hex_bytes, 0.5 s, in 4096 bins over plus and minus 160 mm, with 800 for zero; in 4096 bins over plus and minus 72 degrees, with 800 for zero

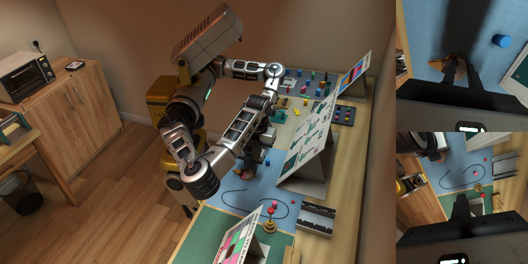R 115 721 714, 0 100 0, 89 0 -45, 0. L 114 960 870, 0 100 0, 90 0 -44, 27. Base. Camera 982, -8 64 77, 99 12 0

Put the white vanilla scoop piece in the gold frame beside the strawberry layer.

800800800800800800FFF7FE800760800800800FF3800800800
